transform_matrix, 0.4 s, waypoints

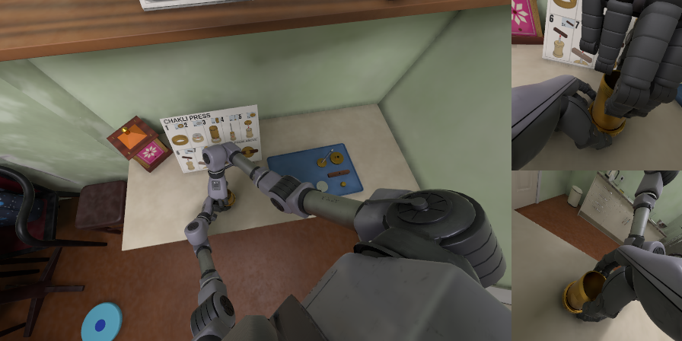R 442 -73 90, 0 0 -100, -76 65 0, 55, tips 15 12 125, 24 82 125, 5 81 126, -11 40 65, -27 38 59. L 445 -58 11, -22 -68 -70, -97 23 8, 42, tips 15 -8 124, 24 -85 126, 5 -45 63, -12 -43 55, -28 -40 51. Base. Camera 201 -38 913, 26 -25 -93, -68 -73 0
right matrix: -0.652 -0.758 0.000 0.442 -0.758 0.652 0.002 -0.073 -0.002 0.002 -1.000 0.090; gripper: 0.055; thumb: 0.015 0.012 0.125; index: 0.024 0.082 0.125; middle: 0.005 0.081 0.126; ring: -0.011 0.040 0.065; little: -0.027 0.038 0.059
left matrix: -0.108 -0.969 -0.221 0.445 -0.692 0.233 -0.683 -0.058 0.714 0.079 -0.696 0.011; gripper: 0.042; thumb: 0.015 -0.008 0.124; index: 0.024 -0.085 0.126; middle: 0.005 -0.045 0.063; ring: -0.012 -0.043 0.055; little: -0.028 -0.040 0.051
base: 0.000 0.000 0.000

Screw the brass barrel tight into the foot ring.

right matrix: -0.973 -0.231 0.002 0.441 -0.231 0.973 -0.002 -0.074 -0.001 -0.003 -1.000 0.090; gripper: 0.039; thumb: 0.016 0.023 0.124; index: 0.023 0.076 0.125; middle: 0.005 0.074 0.124; ring: -0.011 0.040 0.061; little: -0.027 0.038 0.055
left matrix: -0.109 -0.969 -0.222 0.446 -0.692 0.234 -0.683 -0.058 0.714 0.079 -0.696 0.011; gripper: 0.027; thumb: 0.020 -0.044 0.117; index: 0.021 -0.050 0.118; middle: 0.005 -0.044 0.063; little: -0.027 -0.040 0.051
